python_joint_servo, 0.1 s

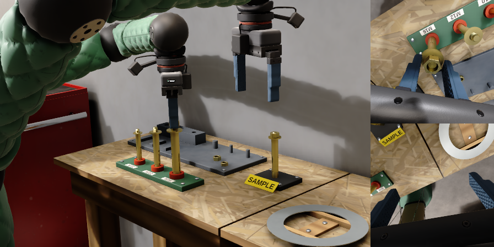R joints -12 127 27 111 127 -86 33, 620 -418 250, 0 0 -100, 0 -100 0, 110. L joints 103 14 -80 111 106 -98 -106, 553 -161 141, 0 0 -100, 43 91 0, 33. Torso joints 510. Camera -20 -1440 506, 41 87 -26, 90 -44 -5
right.servo_j([-0.216, 2.220, 0.475, 1.945, 2.223, -1.505, 0.581])
right.gripper.move(0.110)
left.servo_j([1.803, 0.241, -1.390, 1.937, 1.856, -1.702, -1.846])
left.gripper.move(0.033)
torso.move(0.510)

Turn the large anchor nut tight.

right.servo_j([-0.217, 2.220, 0.474, 1.945, 2.222, -1.503, 0.581])
left.servo_j([1.851, 0.247, -1.438, 1.933, 1.887, -1.658, -1.375])
